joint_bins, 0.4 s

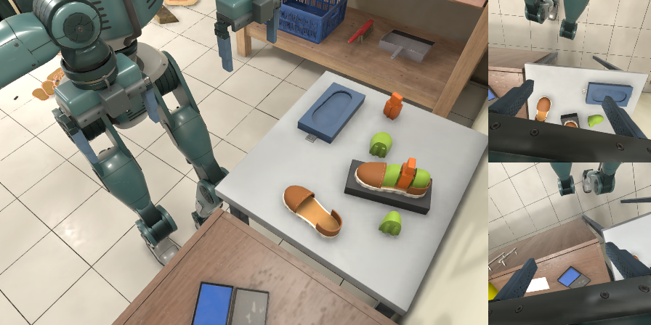R joints 96 48 -80 131 -77 98 -95, 318 -152 242, 0 0 -100, 0 100 0, 110. L joints 101 45 -83 128 105 -97 85, 325 138 254, 0 0 -100, 0 100 0, 110. Torso joints 420. Base. Camera 758 -274 675, -46 40 -79, 70 71 -5

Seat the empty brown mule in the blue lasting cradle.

128 127 128 128 128 128 129 255 128 129 128 129 128 128 128 255 128 178 97 91
